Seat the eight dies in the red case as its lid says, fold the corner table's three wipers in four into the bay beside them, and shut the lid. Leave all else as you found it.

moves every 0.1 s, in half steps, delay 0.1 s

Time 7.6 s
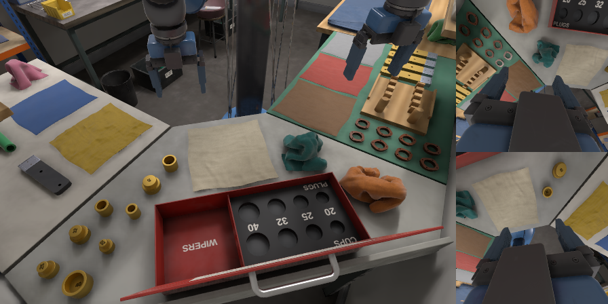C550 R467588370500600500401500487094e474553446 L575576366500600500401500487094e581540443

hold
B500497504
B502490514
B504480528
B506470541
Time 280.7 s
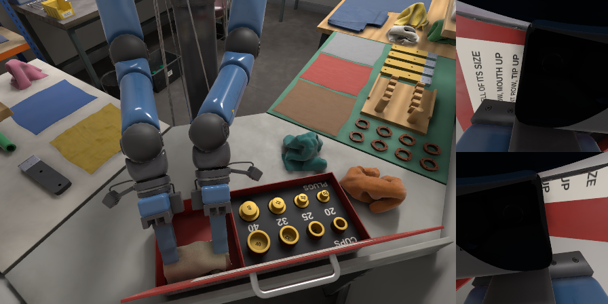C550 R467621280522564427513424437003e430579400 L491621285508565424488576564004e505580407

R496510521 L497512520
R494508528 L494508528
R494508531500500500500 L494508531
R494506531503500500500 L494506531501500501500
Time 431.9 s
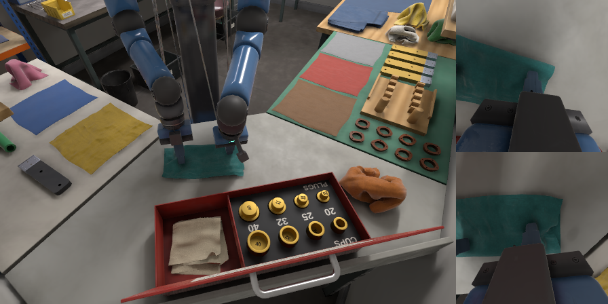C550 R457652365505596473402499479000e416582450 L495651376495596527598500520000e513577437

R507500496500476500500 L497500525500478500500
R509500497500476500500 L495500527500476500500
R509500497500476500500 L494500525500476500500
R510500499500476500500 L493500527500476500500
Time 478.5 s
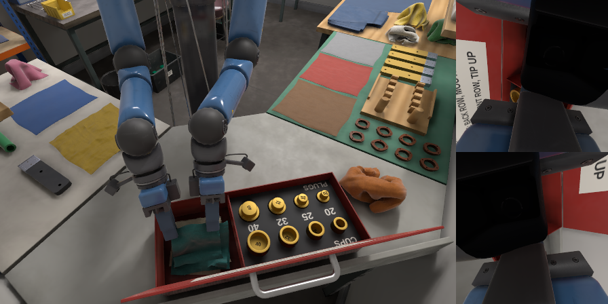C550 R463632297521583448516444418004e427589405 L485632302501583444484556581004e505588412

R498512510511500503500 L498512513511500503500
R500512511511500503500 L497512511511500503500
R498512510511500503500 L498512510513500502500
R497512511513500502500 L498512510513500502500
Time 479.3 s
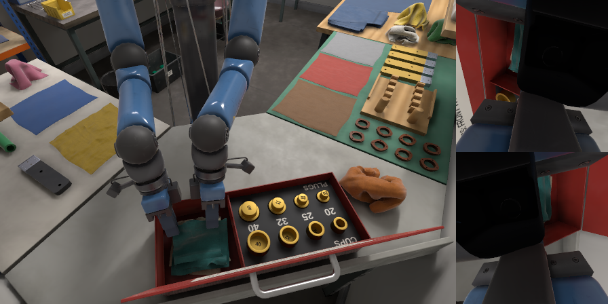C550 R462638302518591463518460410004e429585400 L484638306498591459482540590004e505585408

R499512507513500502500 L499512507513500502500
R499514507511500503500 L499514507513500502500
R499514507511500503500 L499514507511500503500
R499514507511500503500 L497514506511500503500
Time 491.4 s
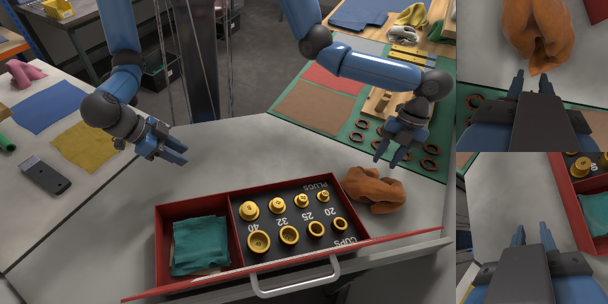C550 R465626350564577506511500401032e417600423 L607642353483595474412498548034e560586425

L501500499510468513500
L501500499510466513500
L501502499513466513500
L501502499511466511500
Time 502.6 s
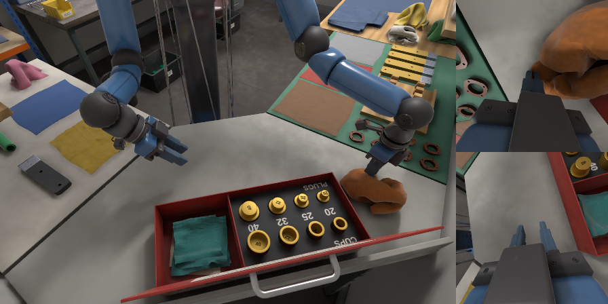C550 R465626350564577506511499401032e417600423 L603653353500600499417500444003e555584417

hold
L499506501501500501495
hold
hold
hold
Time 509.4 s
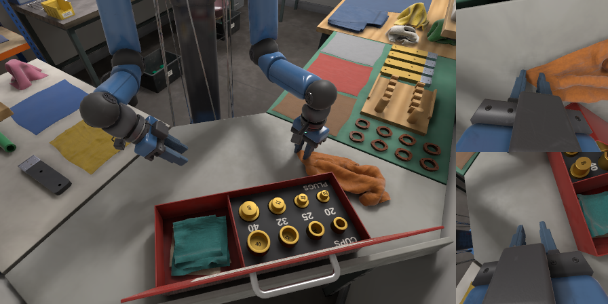C550 R465626350564577506511499401032e417600423 L553653372501600499564499423025e526605447

hold
hold
hold
hold
hold
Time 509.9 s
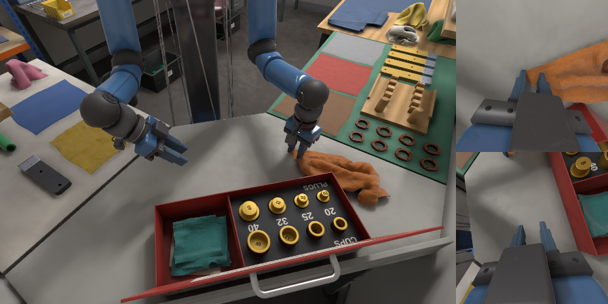C550 R465626350564577506511499401032e417600423 L549653373500600500567499426025e525605448

L483506505
L466506511
L450506515500502500500
L439506518
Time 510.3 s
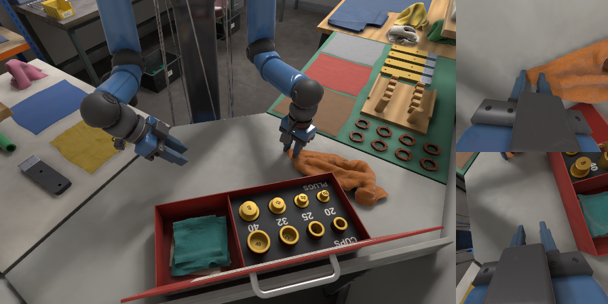C550 R465626350564577506511499401032e417600423 L545653374500600499567499426025e524606450

L433508520500504500500
L432508519
L433508520501502501500
L435508522501504501500
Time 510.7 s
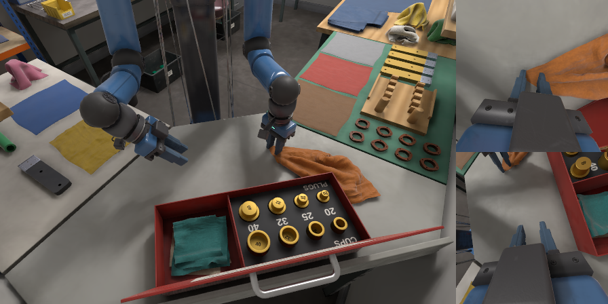C550 R465626350564577506511499401032e417600423 L530653378501600499566499425025e521606456

L436508526501506501500
L437508530501508501500
L443508536501512501500
L447508540500514500500
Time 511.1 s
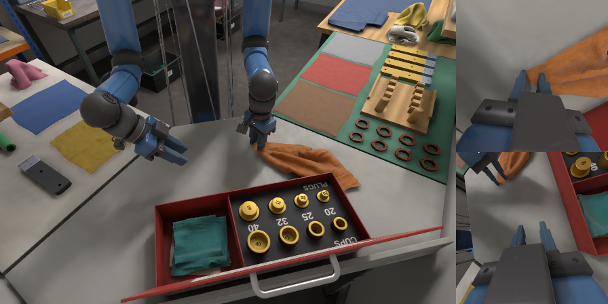C550 R465626350564577506511499401032e417600423 L517653383501600499562499421025e519607461

L447508543500516500500
L449508545501516501500
L451508545501516501500
L456508546501518501500
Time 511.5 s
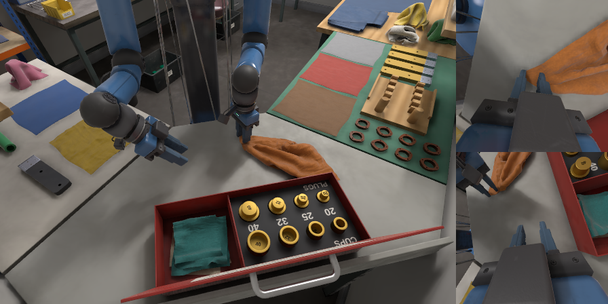C550 R465626350564577506511499401032e417600423 L506653392500600499552499415025e520607469

L461508549501518501500
L468508551500516500500
L474508553500516500500
L477508553503518500500
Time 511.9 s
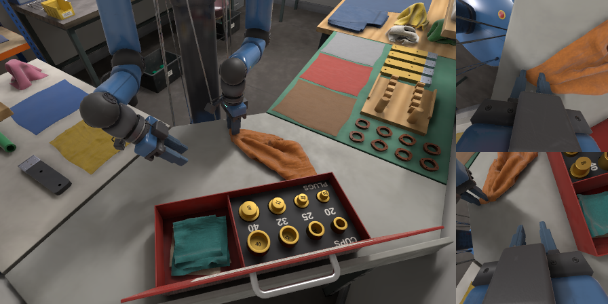C550 R465626350564577507511499401032e417600423 L498653402500600499541499409025e523606476

L480510554503518500500
L481510552500516500500
L485510548500514500500
L488508539503512500500
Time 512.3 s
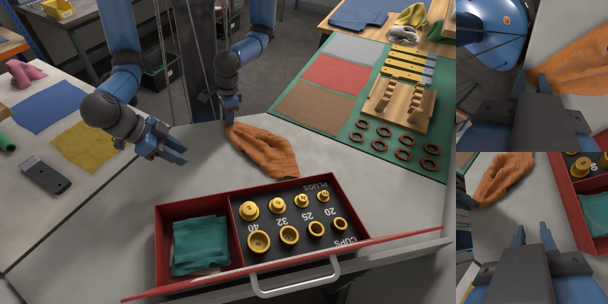C550 R465626350564577506511499401032e417600423 L494653412500600499529499404025e528605484

L493498524
L498488510500502500536
L500484503497502500500
L499484504493500499500
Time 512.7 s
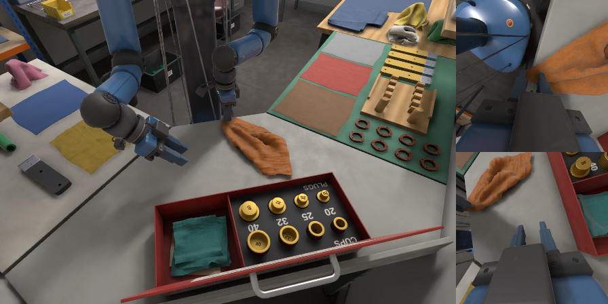C550 R465626350564577507511500401032e417600423 L493652416500600499525499403026e531604486

L499490507489500497500
L499494507487500496500
L499498507486500497500
L499498507486500497500
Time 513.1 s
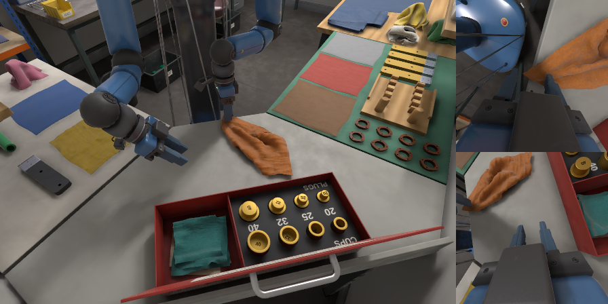C550 R465626350564577506511499401032e417600423 L492650418503599490525490404062e534603488

L497500506484500496500
L497500506484500496500
L499502504486500497500
L501506504489500497500
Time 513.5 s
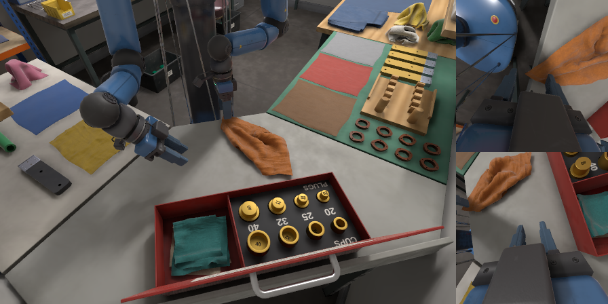C550 R465626350564577506511500401032e417600423 L492650419506598479524478405062e541601490

L500510503489500497500
L500516503490500498500
L500518503490500498500
L499518501492500497500
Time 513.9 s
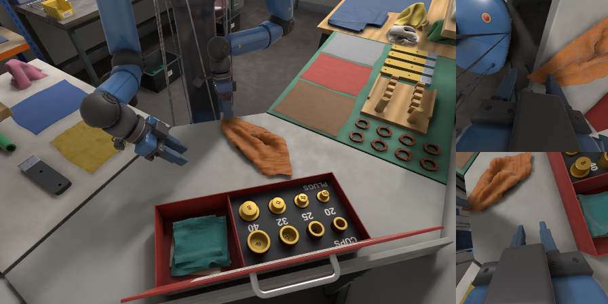C550 R465626350564577506511500401032e417600423 L492652420507595471524470408062e546599490

hold
hold
L500500500
hold
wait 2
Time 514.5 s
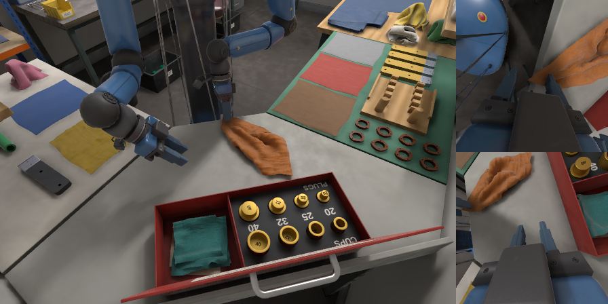C550 R465626350564577506511500401032e417600423 L492654420508594468523467408062e548599489

L506496489
L512494478500500500495
L510494476
L504494482500500500485
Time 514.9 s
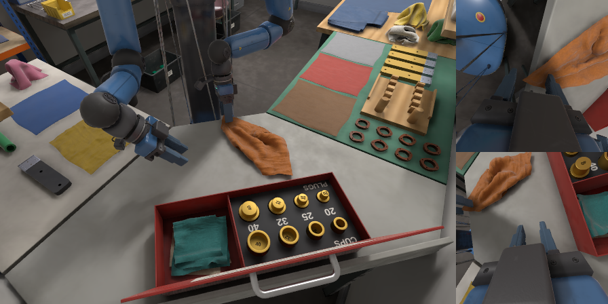C550 R465626350564577506511500401032e417600423 L493654417508595468524467408062e546599491

L502490490
L499486499500500500473
L500486503
L500488503499500499487
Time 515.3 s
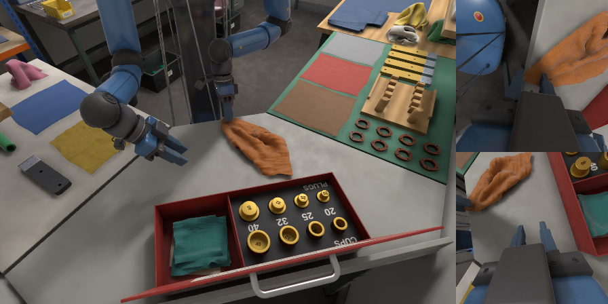C550 R465626350564577507511500401032e417600423 L493651415508595469524467408035e544600491

L500494500
L500500497500500500488
L500504497
L500506500500500500489
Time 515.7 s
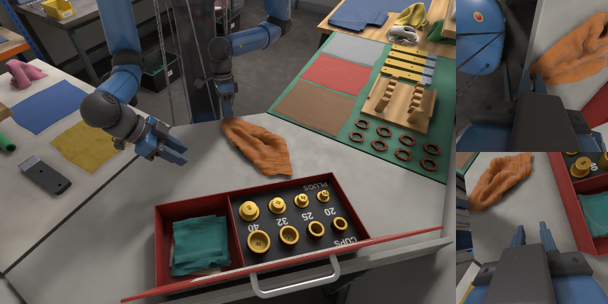C550 R465626350564577506511500401032e417600423 L494650415509594468523467409011e544600491

L499506504
L499506507
L500504506
hold
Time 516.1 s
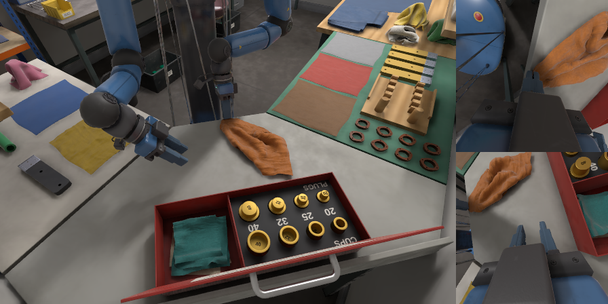C550 R465626350564577506511499401032e417600423 L493652415509594468523467409002e545600491

hold
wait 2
L504490493
L507478482500502500500
L512466472499504501500
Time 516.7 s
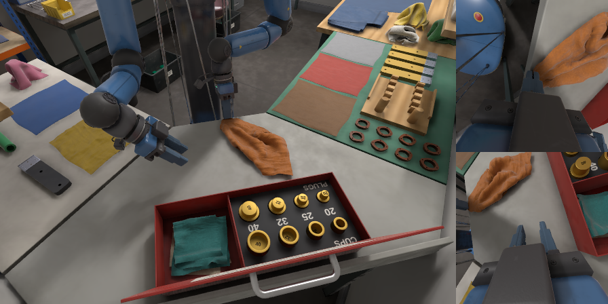C550 R465626350564577506511500401032e417600423 L494651415509594468523467409002e544600491

L512456466
L513452465499504499500
L515452463
L516454462499504499500
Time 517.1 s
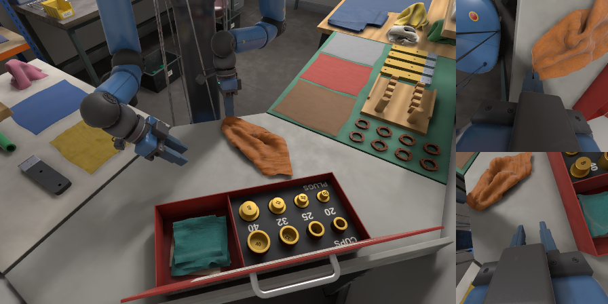C550 R465626350564577506511499401032e417600423 L496642408507594467521466408002e538601491

L515454461496504499500
L516450454493504499500
L519448448492504497500
L520448444490504498500
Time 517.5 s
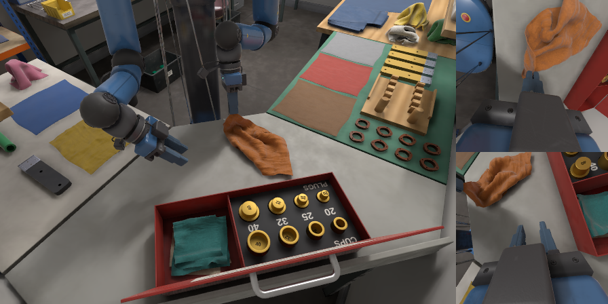C550 R465626350564577506511499401032e417600423 L500631399507593464518464409002e530604487

L520448444490504498500
L520448444489504497500
L520448444489504497500
L519446442490504498500
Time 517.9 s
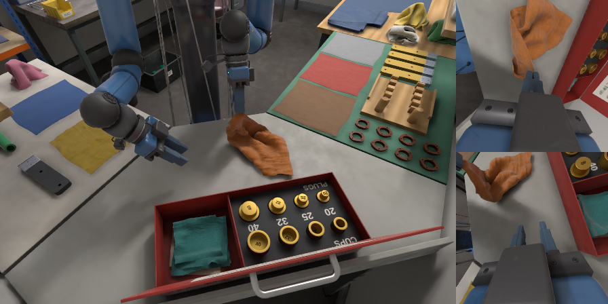C550 R465626350564577506511499401032e417600423 L504620386507590457514457411002e523606477

L519446445490502498500
L516448448489502497500
L512450452487502496500
L509452455486502497500
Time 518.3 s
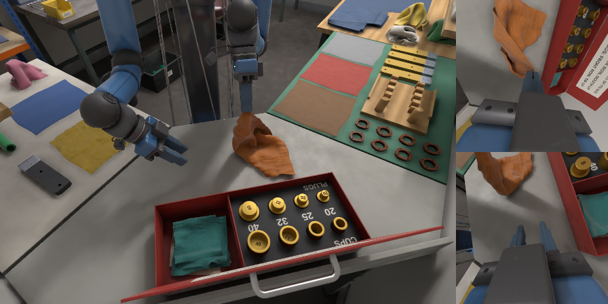C550 R465626350564577506511500401032e417600423 L508608374507587450512450414002e519607464

L506452458484500498500
L508450459484500498500
L508450459486500497500
L505452459486500497500
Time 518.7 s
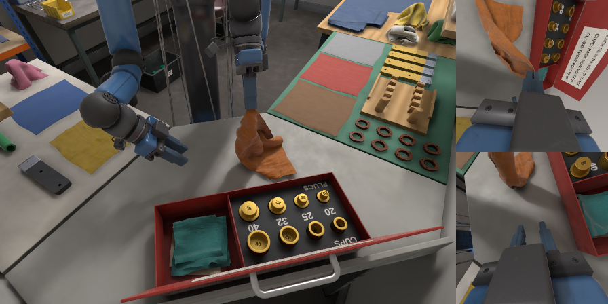C550 R465626350564577506511499401032e417600423 L510597364508581441510441420002e517606454

L505452459484500498500
L505450459484500498500
L505452462487500498500
L505460468490500498500
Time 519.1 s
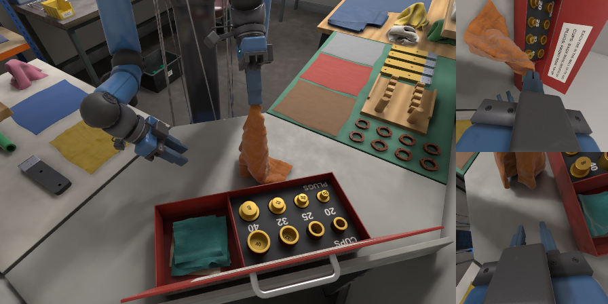C550 R465626350564577506511500401032e417600423 L511587355509574433509432427002e515605445

L505470476490500498500
L502482487
L500494497
hold
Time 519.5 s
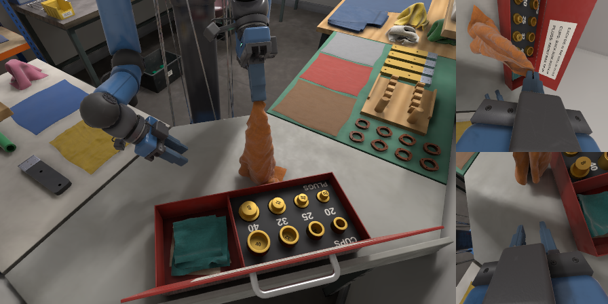C550 R465626350564577507511500401032e417600423 L512580350509569429509428431002e515603439

hold
hold
hold
hold
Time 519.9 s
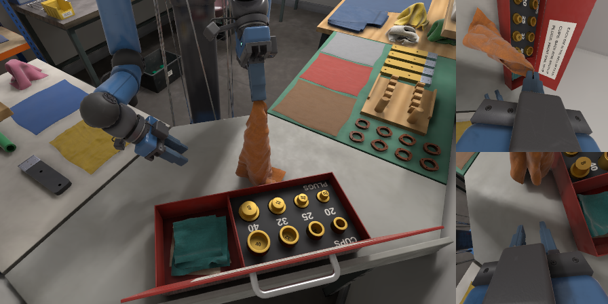C550 R465626350564577506511500401032e417600423 L512580350509569429509428431002e515603439

R501496501 L500496500
R501486501e500486500 L500486500e500486503
R500470500e500468500 L500470500e501470504
R500458500e500458500 L501456501e501458501
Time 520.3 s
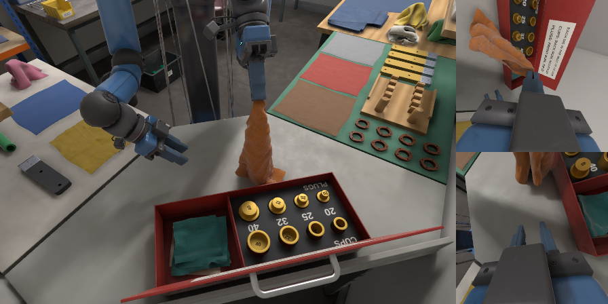C550 R465625350564577507511500401032e417599423 L512579350509569429509428431002e515602439

R499448501e500456497 L500448503e499456493
R499450501e500458497 L499450501e499458493
R500456500e500460497 L500454500e500460497
R500460500e500460500 L500460500e500460503
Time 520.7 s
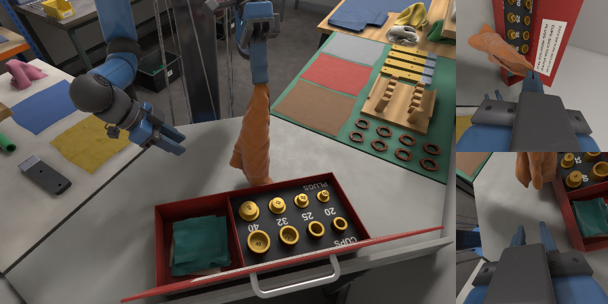C550 R465614350564577506511499401032e417590422 L512568350509569429509428431002e514592438

R500458500e500458500 L500460500e500460503
R500460500e500458500 L500460500e500460503
R500462500e500458500 L500460500e501460504
R500470500e500460503 L500468500e501462513
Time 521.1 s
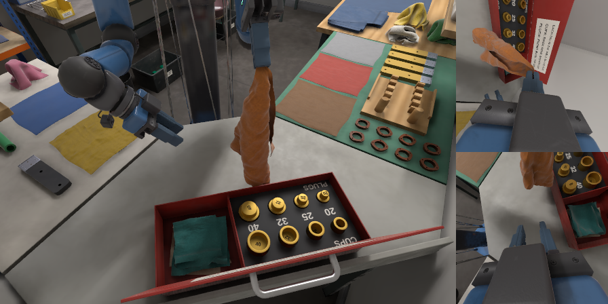C550 R465605350564577507511500401032e417581422 L512559350509569429509428431002e514583438

R500484500e500474503 L500484500e501478513
hold
hold
L500498500
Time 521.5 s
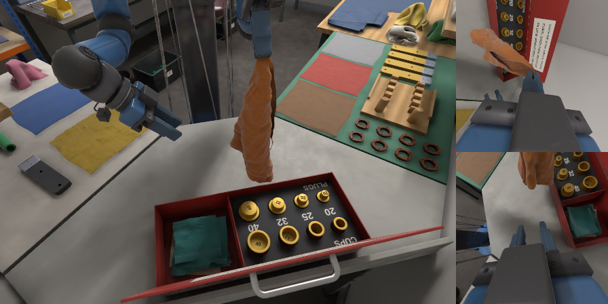C550 R465601350564577506511499401032e417575423 L512555350509569429509428431002e515578439

hold
hold
hold
hold
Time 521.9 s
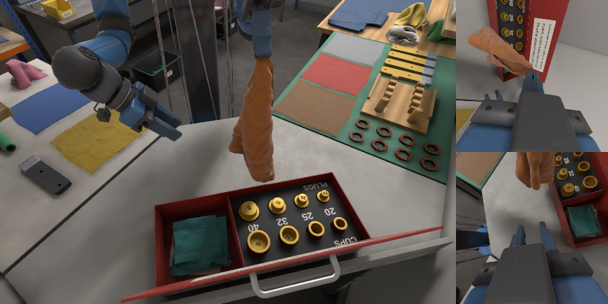C550 R465601349564577507511500401032e417575423 L512555350509569429509428431002e515578439

hold
hold
hold
hold
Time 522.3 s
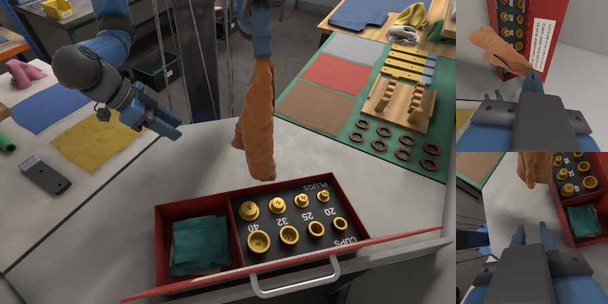C550 R465601350564577506511500401032e417575423 L512555350509569429509428431002e515578439

hold
hold
hold
hold
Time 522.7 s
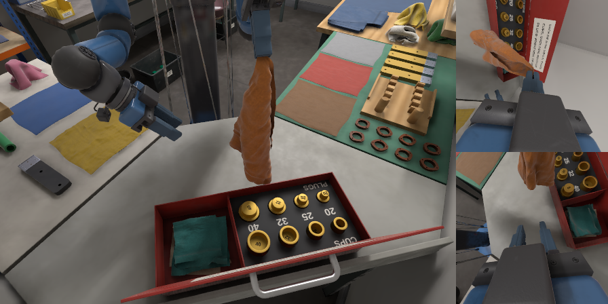C550 R465601350564577506511500401032e417575423 L512555350509569429509428431002e515578439

hold
hold
hold
hold
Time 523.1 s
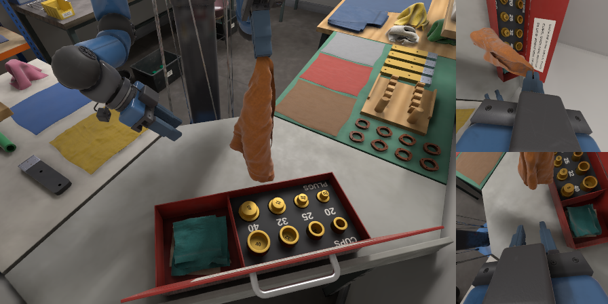C550 R465601350564577507511500401032e417575423 L512555350509569429509428431002e515578439

hold
hold
hold
hold
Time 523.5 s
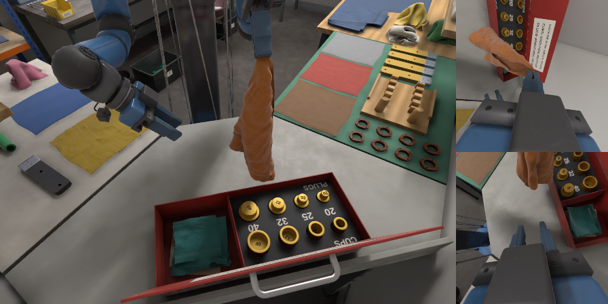C550 R465601350564577507511500401032e417575423 L512555350509569429509428431002e515578439

hold
hold
hold
hold
